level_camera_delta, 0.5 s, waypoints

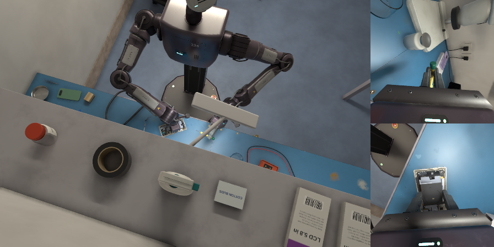R -62 1436 409, 5 100 2, 33 0 -94, 52. L 140 1290 307, -46 57 -68, -51 -80 -33, 8. Base. Camera 1459, 0 96 28, 100 0 0

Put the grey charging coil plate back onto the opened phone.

R500502500500500499497 L500500500500500500492
